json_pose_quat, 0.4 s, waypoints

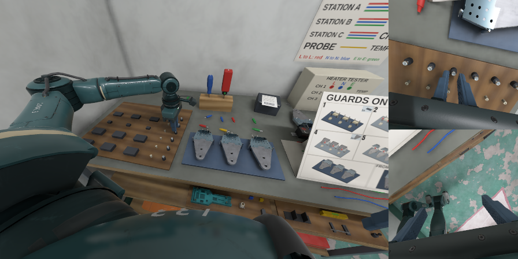R 346 -320 109, 0 0 -100, 0 -100 0, 110. L 446 337 51, 1 0 -100, -96 -30 -1, 18. Base. Head 29 43. Camera 102 41 451, 64 36 -68, 49 -87 0
{"right": {"position": [0.346, -0.320, 0.109], "rotation": [0.000, -1.000, 0.001, -0.001], "gripper": 0.110}, "left": {"position": [0.446, 0.337, 0.051], "rotation": [0.004, -0.805, 0.593, -0.003], "gripper": 0.018}, "base": [0.000, 0.000, 0.000], "head": [0.513, 0.751]}

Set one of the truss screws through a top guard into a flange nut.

{"left": {"position": [0.446, 0.336, 0.037], "rotation": [0.003, -0.806, 0.592, -0.002]}}
